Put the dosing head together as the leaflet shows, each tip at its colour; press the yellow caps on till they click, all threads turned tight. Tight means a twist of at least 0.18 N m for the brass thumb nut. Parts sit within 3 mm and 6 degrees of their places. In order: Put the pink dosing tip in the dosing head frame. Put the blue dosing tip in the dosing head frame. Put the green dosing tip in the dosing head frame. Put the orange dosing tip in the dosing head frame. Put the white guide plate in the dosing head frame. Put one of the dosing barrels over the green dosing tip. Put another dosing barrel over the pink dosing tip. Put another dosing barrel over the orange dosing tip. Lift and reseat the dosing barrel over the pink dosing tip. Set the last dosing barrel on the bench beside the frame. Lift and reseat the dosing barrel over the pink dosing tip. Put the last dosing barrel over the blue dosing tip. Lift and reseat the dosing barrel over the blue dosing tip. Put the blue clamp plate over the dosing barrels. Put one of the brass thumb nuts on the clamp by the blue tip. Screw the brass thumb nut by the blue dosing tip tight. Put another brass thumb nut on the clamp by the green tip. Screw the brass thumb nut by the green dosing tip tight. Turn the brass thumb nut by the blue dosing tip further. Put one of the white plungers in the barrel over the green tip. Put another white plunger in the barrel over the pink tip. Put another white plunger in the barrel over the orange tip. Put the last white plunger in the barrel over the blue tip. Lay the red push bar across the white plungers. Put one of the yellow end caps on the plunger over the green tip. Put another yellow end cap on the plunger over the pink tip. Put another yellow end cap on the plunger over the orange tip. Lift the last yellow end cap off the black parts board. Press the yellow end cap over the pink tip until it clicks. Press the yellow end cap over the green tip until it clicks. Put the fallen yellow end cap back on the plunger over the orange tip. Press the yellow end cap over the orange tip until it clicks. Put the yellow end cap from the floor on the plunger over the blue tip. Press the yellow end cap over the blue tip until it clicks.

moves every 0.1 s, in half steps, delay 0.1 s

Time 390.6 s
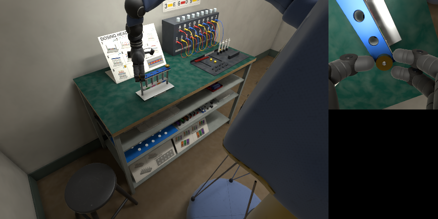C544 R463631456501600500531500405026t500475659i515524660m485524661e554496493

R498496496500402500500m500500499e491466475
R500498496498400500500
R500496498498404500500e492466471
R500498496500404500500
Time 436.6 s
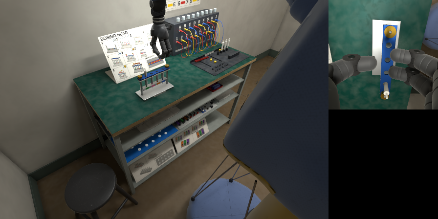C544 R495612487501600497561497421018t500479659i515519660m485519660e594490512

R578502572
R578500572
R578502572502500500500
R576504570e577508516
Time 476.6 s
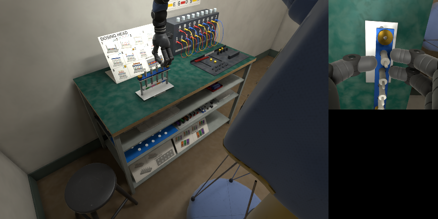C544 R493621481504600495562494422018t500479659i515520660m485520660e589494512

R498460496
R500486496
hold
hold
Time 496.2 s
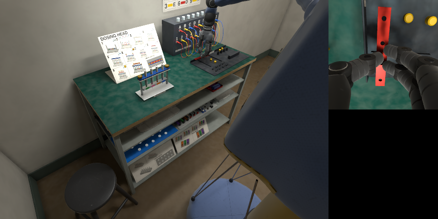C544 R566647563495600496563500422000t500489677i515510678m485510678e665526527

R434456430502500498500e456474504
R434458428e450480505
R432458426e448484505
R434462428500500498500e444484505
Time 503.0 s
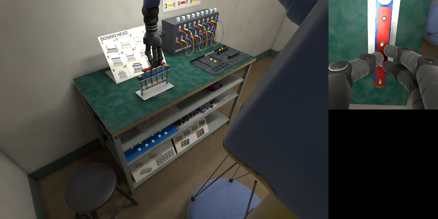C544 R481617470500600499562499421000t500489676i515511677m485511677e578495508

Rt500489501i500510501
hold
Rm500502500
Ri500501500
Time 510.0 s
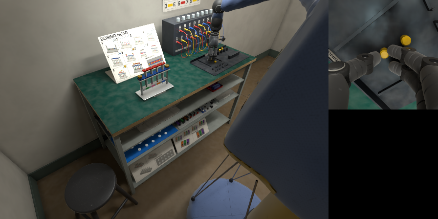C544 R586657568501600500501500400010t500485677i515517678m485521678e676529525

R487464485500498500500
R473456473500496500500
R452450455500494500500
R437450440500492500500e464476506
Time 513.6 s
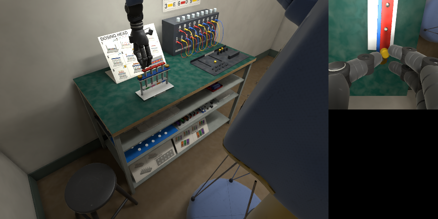C544 R468612461506600497562495421010t500487677i515517678m485521678e562489495

hold
R500500496498500496500
R498504496496500494500
R498506498498500494500
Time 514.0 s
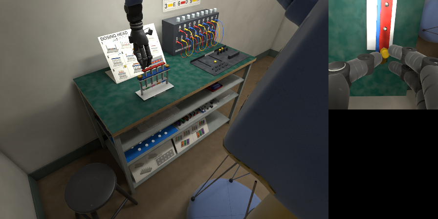C544 R468612461508600496561492422010t500487677i515517678m485521678e561489495

R500506498
R500508496
R500508496
R500508498
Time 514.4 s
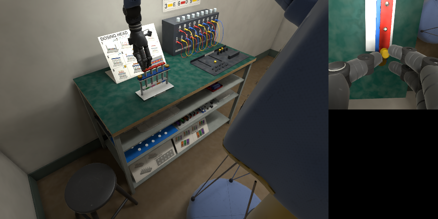C544 R468614461509599496561491422010t500487677i515517678m485521678e559491494

R500506498
R500504496
hold
hold
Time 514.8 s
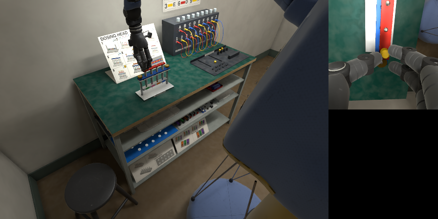C544 R468615461509599496561491422010t500487676i515517678m485521678e559491494

hold
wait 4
R500500496
hold
hold
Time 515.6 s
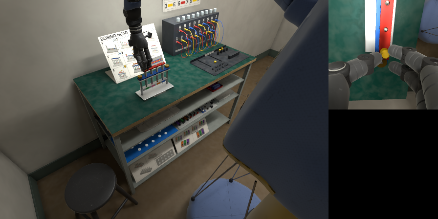C544 R468616461509599496561491422010t500487676i515517678m485521678e559492494

R500498498
hold
hold
hold
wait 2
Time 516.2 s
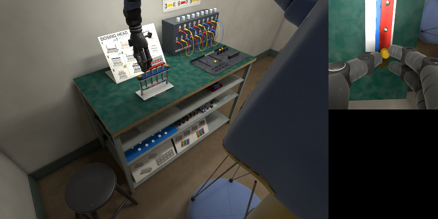C544 R468615461509599496561491422010t500487676i515517678m485521678e559491495

Ri500498499
R500496496t500501500i500499500
R500494496t500499500i500501500m500501500
R500492498t500497500i500502500m500503500
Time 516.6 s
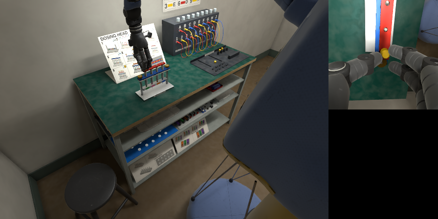C544 R468615461509599496561491422010t500486677i515518679m485521678e559491494

R500476498t500496500i500503500m500504500
R506462500t500494500i500504500m500505500
R531462520500502502500t500492500m500503500
R558472543500504502500m500499500
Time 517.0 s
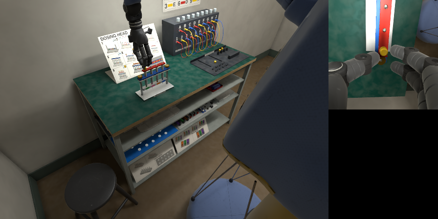C544 R471609463509600496561492421021t500480677i515522679m485526678e564488496

R575488558500506500500i500501499m500497500e574492542
R581502561502506500500
R583510561502506500500
R581512561502506500500
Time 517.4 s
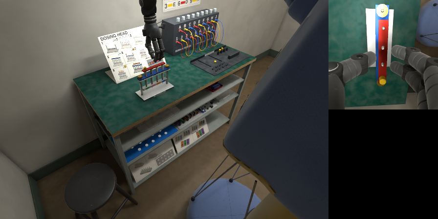C544 R488609477507600496557493418024t500476677i515523678m485523678e583487506

R581514561502506500500e580510538
R581516559502508500500e582510535
R581518561502508500500e584516535
R581520561500508500500e584518533
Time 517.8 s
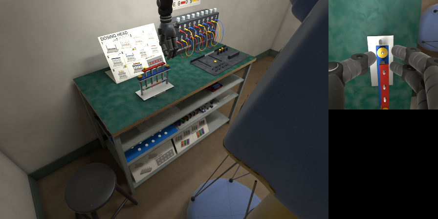C544 R507613491506600497553494415024t500476677i515523678m485523678e602489514

R579520560502508500500e583520529
R579520560502508500500e585520525
R579522558502508502500e585524523
R579520558502508502500e583524519
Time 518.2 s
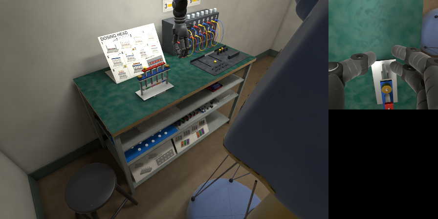C544 R525619506504600497547496412024t500476677i515523678m485523678e622493520

R579522558502508500500e583526517
R579524558502510500500e583530515
R577524558502508502500e582528510
R579524560502508502500
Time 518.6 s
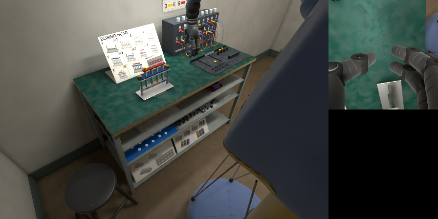C544 R542625520503600498542497409024t500476677i515523678m485523678e642499523

R579524558502508500500
R579526558502508500500
R579526558504508500500e576530498
R577526558504508500500e570526496
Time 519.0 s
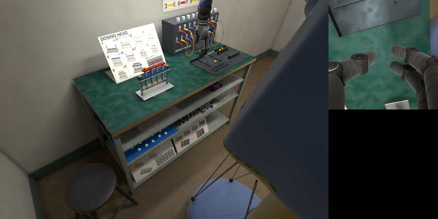C544 R560631534502600499536498407024t500476677i515523678m485523678e660506523

R577526558502508502500e568530494
R577530558502508502500e568538494
R577530558502506500500e572558496
R577532558502506500500e566560496
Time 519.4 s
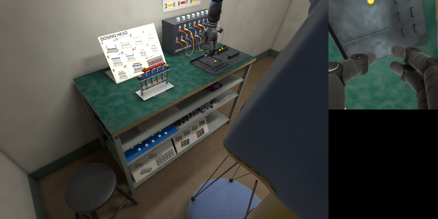C544 R578638548500600499531499405024t500476677i515523678m485523678e676514522

R571534554502506500500
R564534546502504500500
R542532530502502500500e530534496
R521526515502502500500e516538501
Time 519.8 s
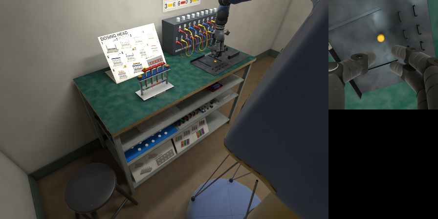C544 R591646558499600499528499404024t500476677i515523678m485523678e686523520

R508514504e506528502
hold
hold
hold
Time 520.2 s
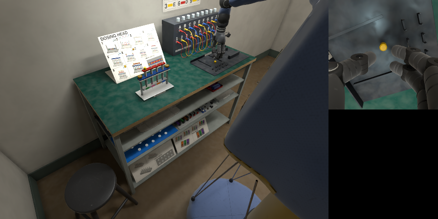C544 R592648559500600500527500404024t500476677i515523678m485523678e687526520

hold
hold
hold
R498494498
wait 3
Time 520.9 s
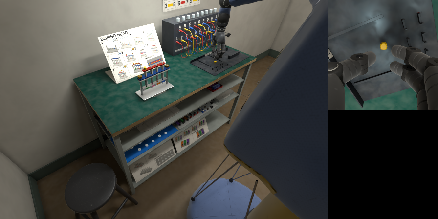C544 R592648559500600500527500404024t500476677i515523678m485523678e687526520

R500516498t500502500m500499500
R500534498t500505498i500497499m500497499
R502538496t500501500i500499500m500499500
R502532496t500503499i500497499m500497499
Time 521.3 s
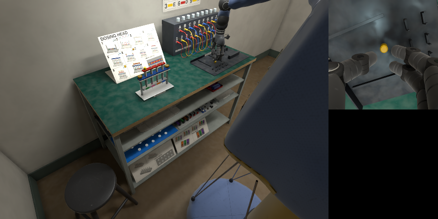C544 R592655559500600500527500404019t500479676i515521677m485521677e686528521

R500520498t500499500i500501500m500501500
R500510498t500503500i500498500m500498500
Rt500503500m500498500
Re498510502
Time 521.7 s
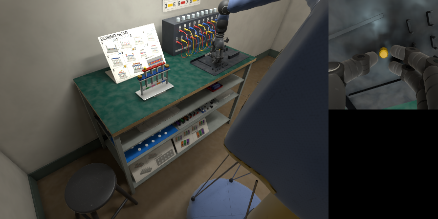C544 R592658559500600500527500404016t500481676i515520677m485520677e685530522

Rt500497501i500500501m500501501
hold
R500498496
hold
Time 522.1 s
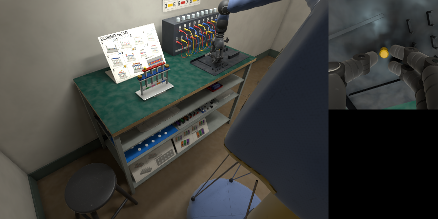C544 R592658559500600500527500404019t500479677i515520678m485520678e686530522

hold
R502496496
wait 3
Rt500502501i500497500
hold
